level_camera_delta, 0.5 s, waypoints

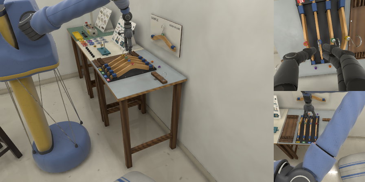R -86 632 1624, 0 100 0, -24 0 97, 20, tips 0 -22 177, 15 20 178, -15 20 178. Base. Camera 1651, -2 54 84, 100 4 0

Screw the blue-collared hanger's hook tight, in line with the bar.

R495500506500388500499t500500500i500500500m500501500 B500500500
